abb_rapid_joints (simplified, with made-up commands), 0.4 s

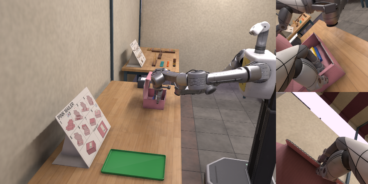R joints 34 19 -40 88 -74 -45 94, 757 -60 221, 96 0 -27, 27 6 96, 3, tips 17 42 134, 27 62 137, 7 61 136, -11 58 132. L joints 76 43 -79 85 108 -47 -45, 697 66 65, 9 0 -100, 0 100 0, 4, tips 17 -39 134, 22 -59 135, 7 -59 135, -12 -59 131. Torso joints 687. Base. Camera 485 1757 784, 20 -91 -36, -97 -22 3
T_ROB_R: MoveAbsJ [33.7,19.1,-40.1,87.9,-73.9,-44.5,94.4], v10, fine, tool0;
T_ROB_R: g_MoveTo 3.2;
T_ROB_R: Set_thumb [17.1,42.1,134.2];
T_ROB_R: Set_index [26.7,61.9,137.4];
T_ROB_R: Set_middle [6.9,61.0,135.6];
T_ROB_R: Set_ring [-10.5,58.3,132.3];
T_ROB_L: MoveAbsJ [76.5,43.3,-79.0,85.2,108.3,-47.0,-44.9], v10, fine, tool0;
T_ROB_L: g_MoveTo 3.6;
T_ROB_L: Set_thumb [16.7,-39.3,133.7];
T_ROB_L: Set_index [22.0,-59.1,135.1];
T_ROB_L: Set_middle [7.3,-59.0,134.9];
T_ROB_L: Set_ring [-11.9,-58.5,131.3];
Set_torso [687.1];
Set_base [0.0,0.0,0.0];

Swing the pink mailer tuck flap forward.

T_ROB_R: MoveAbsJ [31.0,18.8,-40.5,91.0,-71.6,-45.2,90.5], v60, fine, tool0;
T_ROB_R: g_MoveTo 7.3;
T_ROB_R: Set_thumb [16.7,37.6,133.1];
T_ROB_R: Set_index [25.3,64.1,135.5];
T_ROB_R: Set_middle [7.1,63.3,133.8];
T_ROB_R: Set_ring [-10.5,64.5,131.8];
T_ROB_L: MoveAbsJ [76.6,43.3,-79.1,85.3,108.1,-46.9,-44.6], v10, fine, tool0;
T_ROB_L: g_MoveTo 4.0;
T_ROB_L: Set_thumb [16.7,-38.0,133.8];
T_ROB_L: Set_index [22.2,-59.6,135.0];
T_ROB_L: Set_middle [7.2,-60.0,134.9];
T_ROB_L: Set_ring [-11.7,-59.5,131.3];
Set_base [0.1,0.1,0.0];
